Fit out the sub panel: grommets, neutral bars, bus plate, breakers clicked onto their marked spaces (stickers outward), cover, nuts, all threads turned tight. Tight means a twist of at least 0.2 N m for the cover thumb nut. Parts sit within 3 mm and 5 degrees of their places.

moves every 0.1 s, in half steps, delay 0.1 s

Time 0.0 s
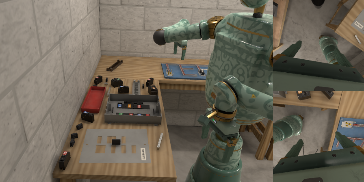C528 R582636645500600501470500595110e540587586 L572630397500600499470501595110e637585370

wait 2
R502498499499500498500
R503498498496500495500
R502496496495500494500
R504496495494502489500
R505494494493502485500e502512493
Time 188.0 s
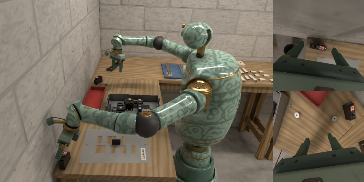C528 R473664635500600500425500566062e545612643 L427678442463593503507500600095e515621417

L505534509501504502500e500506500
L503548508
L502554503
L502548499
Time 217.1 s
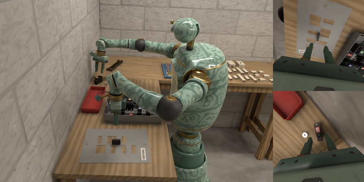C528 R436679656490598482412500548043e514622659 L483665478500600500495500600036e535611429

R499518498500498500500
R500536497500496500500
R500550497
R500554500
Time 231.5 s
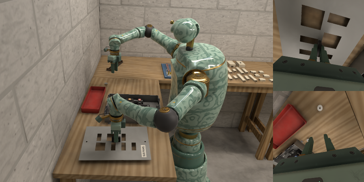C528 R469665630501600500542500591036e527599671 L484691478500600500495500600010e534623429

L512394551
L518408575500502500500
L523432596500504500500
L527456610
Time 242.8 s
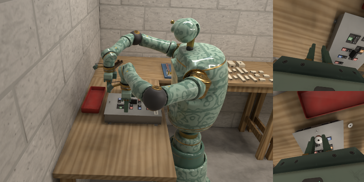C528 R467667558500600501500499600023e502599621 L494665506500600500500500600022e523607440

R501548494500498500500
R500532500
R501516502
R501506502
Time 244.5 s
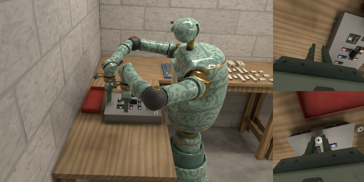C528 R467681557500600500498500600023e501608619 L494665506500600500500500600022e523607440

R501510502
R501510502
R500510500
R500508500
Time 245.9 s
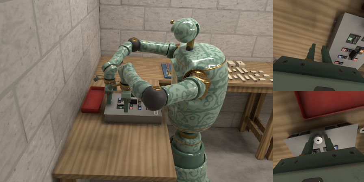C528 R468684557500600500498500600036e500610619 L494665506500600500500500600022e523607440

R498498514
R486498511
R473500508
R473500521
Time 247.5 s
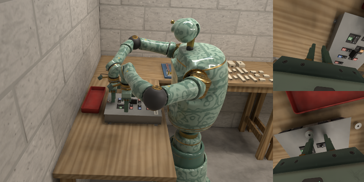C528 R473684561501600500498500600036e501608626 L494665506500600500500500600022e523607440

R460498488
R456498501
R461500508
R470500520
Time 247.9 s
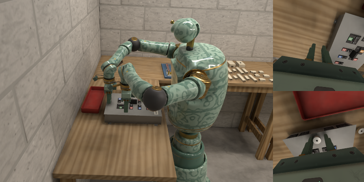C528 R466684558501600500498500600037e500609620 L494665505500600500500500600022e523607440

R481500535
R496500544
R513500540
R526498523
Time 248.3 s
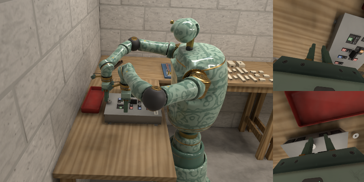C528 R463684565500600499499501600036e501610623 L494665506500600500500500600022e523607440

R535498509
R538498501
R536498495
R528500484
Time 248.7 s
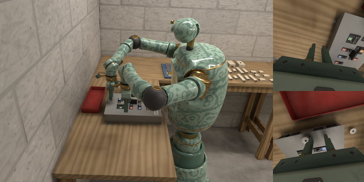C528 R470684567500600500498500600036e502608628 L494665506500600500500500600022e523607440

R518500471
R506500462
R491500462
R473498475
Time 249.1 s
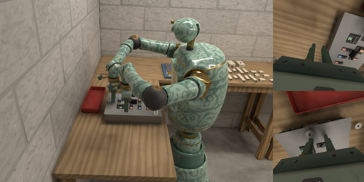C528 R473684561500600500498500600036e501608625 L494665506500600500500500600022e523607440

R461498489
R456498501
R461498508
R470500520
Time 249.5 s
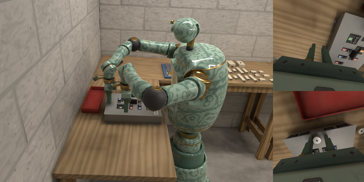C528 R466684558501600500498500600037e500609620 L494665505500600500500500600022e523607440

R481500535
R496500544
R513500540
R527498525
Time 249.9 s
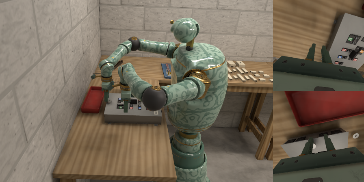C528 R463684565500600499499501600036e501609623 L494665506500600500500500600022e523607440

R536498510
R541498504
R540500499
R532500486
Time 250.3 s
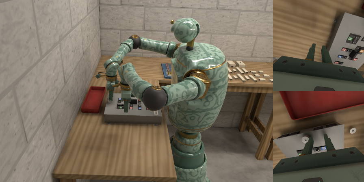C528 R470684567500600500498500600036e502608629 L494665506500600500500500600022e523607440

R520500470
R505498458
R491498456
R477500470
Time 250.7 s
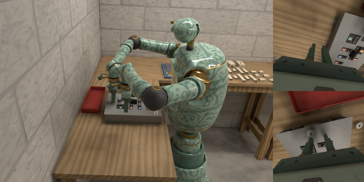C528 R473684560500600500498500600036e501608625 L494665506500600500500500600022e523607440

R468500484
R476500496
R492498499
R500498500
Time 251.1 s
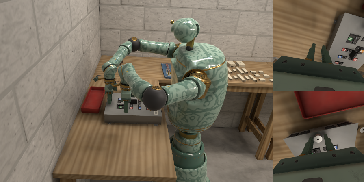C528 R468684557500600500498500600036e500609619 L494665506500600500500500600022e523607440

hold
R500500500500500500464
hold
hold
hold
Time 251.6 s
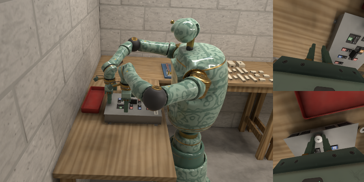C528 R468684557500600500498500600024e500609618 L494665506500600500500500600022e523607440

R501498502500504500500
R501498502500520500500
R501498502500540500500
R501500502500564500500
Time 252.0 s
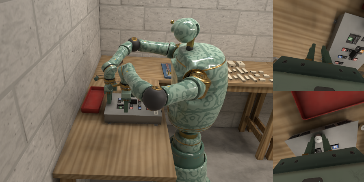C528 R468684557500600500509500600024e500609619 L494665506500600500500500600022e523607440

R501500502500584500500
R501500502500594500500
R501500502499598498500
R501500502499600498500
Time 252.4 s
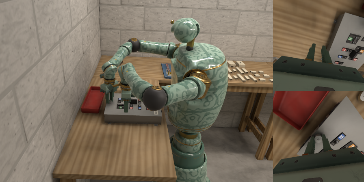C528 R468684557500600500566500575024e500610619 L494665506500600500500500600022e523607440

R501500502500602500500
R503500500500600500500
R503500500499600498500
R503500500499602498500
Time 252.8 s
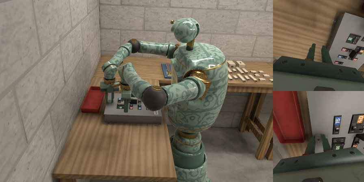C528 R468684557500600500600500508023e500612620 L494665506500600500500500600022e523607440

R503500500499602498500
R501500502499602498500e498518501
R501500502499602498500
R501500502499602498500
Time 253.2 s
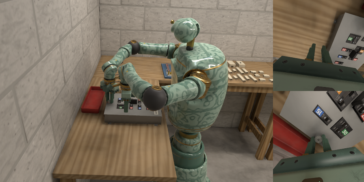C528 R468684557500600500577500436023e500615620 L494665506500600500500500600022e523607440

R501500502499600498500
R501500502499600498500
R501500502499602498500
R501500502499602498500
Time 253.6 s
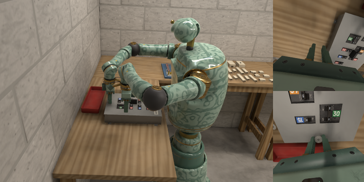C528 R468684556500600500512500401023e500618621 L494665506500600500500500600022e523607440

R501500502499602498500
R502500503500600500500e501526504
R502500503500602500500
R502500503499602498500
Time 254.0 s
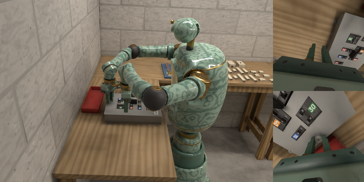C528 R468684556500600500439500420023e500622621 L494665505500600500500500600022e523607440

R502500503499602498500
R502502503500602500500
R502502503500600500500
R504502505499600498500
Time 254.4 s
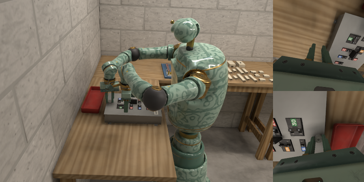C528 R468684556500600500401500485023e500626621 L494665505500600500500500600022e523607440

R504502505499600498500
R504502505500588497500
R501498502500466500500
hold
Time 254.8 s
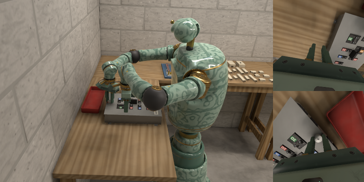C528 R468684557500600499409500541024e501631621 L494665506500600500500500600022e523607440

hold
hold
hold
R502500499501520502500
R502500499501538502500
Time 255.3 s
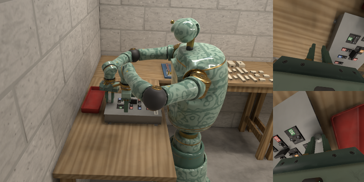C528 R468684557500600499401500516023e501629622 L494665506500600500500500600022e523607440

R502500499500542500500
R502500499500536500500
R502500499500524500500
hold
